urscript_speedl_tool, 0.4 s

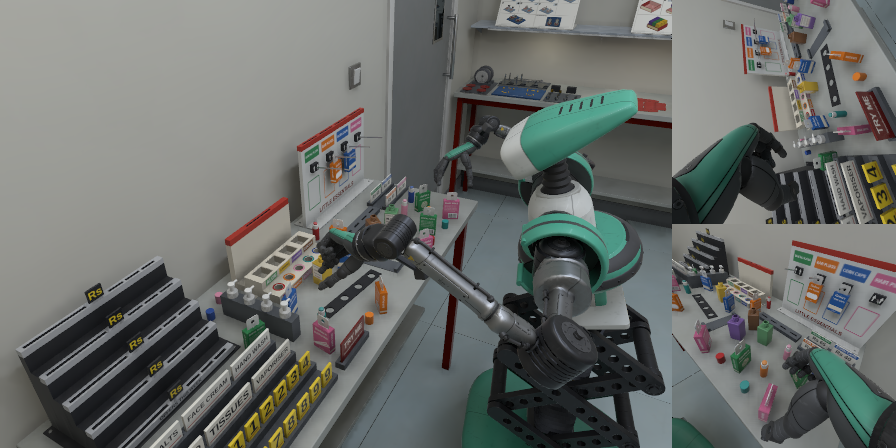R 368 731 1491, -5 90 -43, -99 2 15, 84, tips 15 -3 125, 21 96 126, 3 97 126, -12 97 121, -27 94 107. L -43 602 815, -70 72 -4, 4 -1 -100, 24, tips 15 -20 124, 15 -74 126, 6 -43 74, -10 -40 66, -22 -39 59. Base. Camera 1675, -2 51 86, 100 3 0

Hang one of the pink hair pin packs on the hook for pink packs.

speedl(in_tool([-0.005, 0.004, 0.028, 0.01, 0.00, -0.02]), a=5) # right
rq_move(47) # right
set_thumb([-0.001, 0.013, 0.000]) # right
set_index([0.000, -0.013, 0.000]) # right
set_middle([0.002, -0.013, 0.000]) # right
set_ring([0.000, -0.013, 0.000]) # right
set_little([-0.001, -0.023, 0.009]) # right
speedl(in_tool([0.000, 0.000, 0.000, 0.00, 0.00, 0.00]), a=5) # left
rq_move(191) # left
set_thumb([0.000, 0.000, 0.000]) # left
set_index([0.000, 0.000, 0.000]) # left
set_middle([0.000, 0.000, 0.000]) # left
set_ring([0.000, 0.000, 0.000]) # left
set_little([0.000, 0.000, 0.000]) # left
set_base([0.000, 0.000, 0.000])
